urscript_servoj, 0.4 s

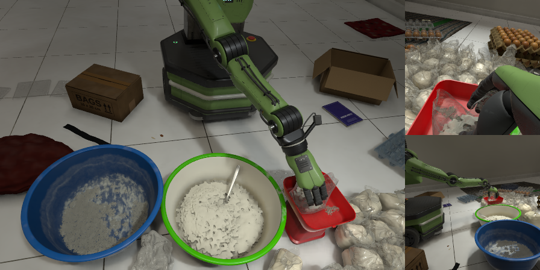R joints 56 -18 26 -39 23, 735 101 186, 5 42 -91, 100 -7 2, 37, tips 15 20 124, 21 70 125, 4 72 125, -12 72 122. Torso joints 33. Camera 1076 -323 794, -69 18 -70, 20 98 5
servoj([0.9743, -0.3055, 0.4489, -0.6806, 0.3984])
rq_move(158)
set_thumb([0.015, 0.020, 0.124])
set_index([0.021, 0.070, 0.125])
set_middle([0.004, 0.072, 0.125])
set_ring([-0.012, 0.072, 0.122])
set_torso([0.033])

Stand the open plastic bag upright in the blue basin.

rq_move(193)
set_thumb([0.015, 0.026, 0.124])
set_index([0.021, 0.062, 0.125])
set_middle([0.004, 0.064, 0.125])
set_ring([-0.012, 0.064, 0.122])
